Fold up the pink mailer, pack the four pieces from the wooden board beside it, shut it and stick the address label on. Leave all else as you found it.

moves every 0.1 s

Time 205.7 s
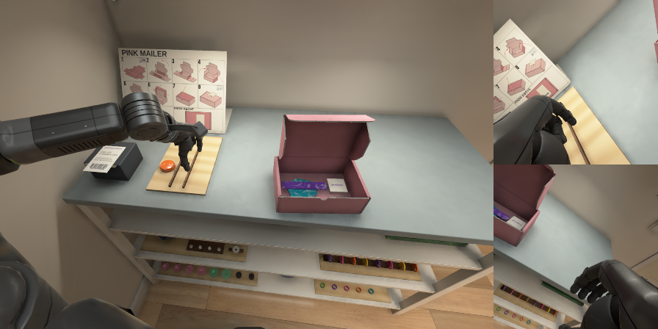C545 R613588286502600508521492597044t515517624i521577626m504576626r488577622l473579609e631550184 L461606368500600499474499404044t515493624i515413626m507457574r490460566l479461559e386555305 E523544

L452510529500506500500
L452513529501506500500t500501500i500499500
L453517528501505500500
L457518525501504500500
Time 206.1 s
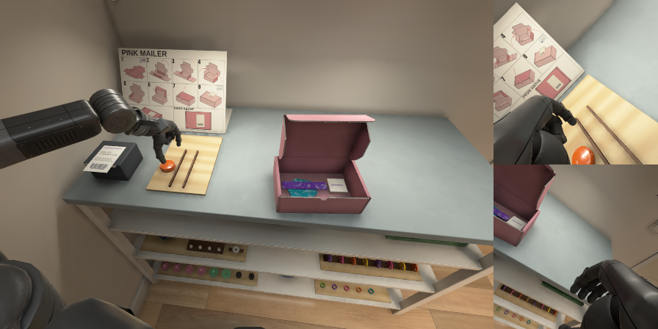C545 R613588286502600508521492597044t515517624i521577626m504576625r488577622l473579609e631550184 L441611379500600500466500406044t515494624i515412626m507457574r490460566l479461559e381554298 E523544

L472512517500503500500
hold
L500499501
hold
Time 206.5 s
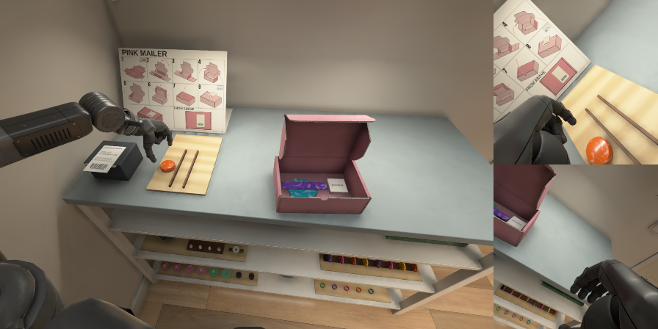C545 R613588286502600508521492597044t515517624i521577626m504576625r488577622l473579609e632550184 L434615383500600500463500407045t515494624i515412626m507457574r490460566l479461559e381554297 E523544

hold
hold
hold
L502500501
hold
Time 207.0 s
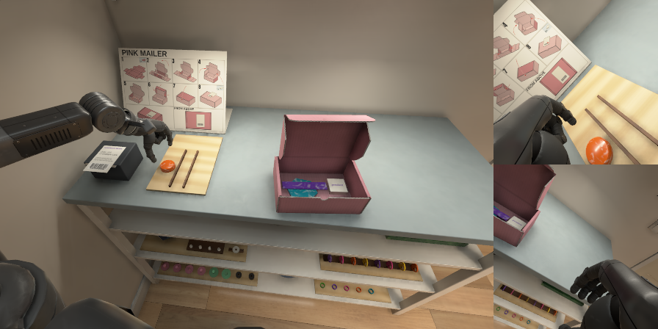C545 R613588286502600508521492597044t515517624i521577626m504576625r488577622l473579609e632550184 L434615383500600500463500407045t515494624i515412626m507457574r490460566l479461559e381554297 E523544

hold
L501500500
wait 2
L500516500
L499531499
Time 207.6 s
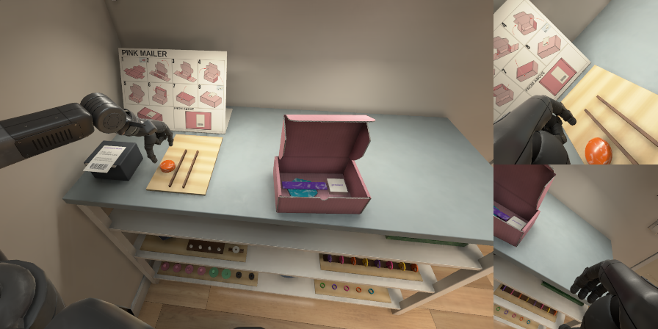C545 R613588286502600508521492597044t515517624i521577626m504576625r488577622l473579609e631550184 L435615384500600500463500407045t515494624i515412626m507457574r490460566l479461559e381555298 E523544

L499534499e502501506
L499525500
L500517501
L500514499
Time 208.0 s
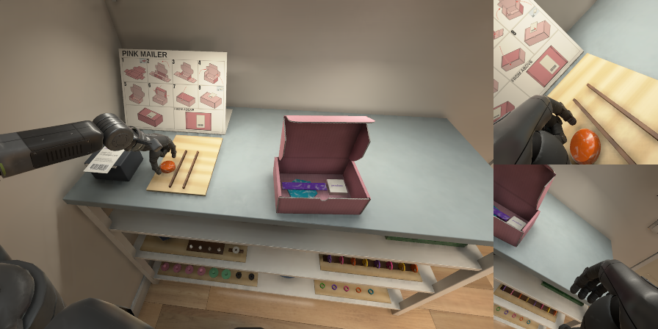C545 R613589286502600508521492597044t515517624i521577626m504576625r488577622l473579609e632550184 L434628383500600500464500407045t515494624i515412626m507457574r490460566l479461559e382556300 E523544

L501506500
hold
hold
L500500500t500497500i500502500
Lt500492500i500507500
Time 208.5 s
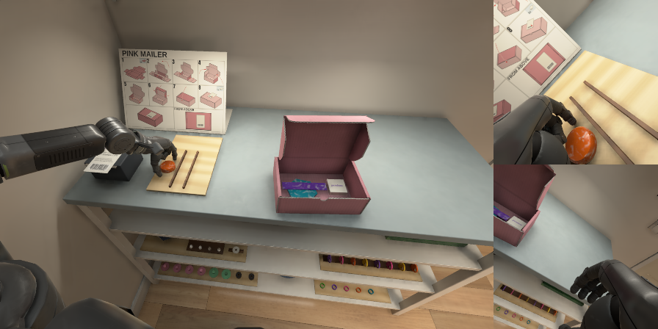C545 R613589286502600508521492597044t515517624i521577626m504576626r488577622l473579609e632550184 L434631383500600500463500407044t515494624i515413626m507457574r490460566l479461559e383556300 E523544

Lt500488500i500511500
Lt500489500i500511500
Lt501500500i500501500
Lt501494499i501507499m500500499r500500499l500500499
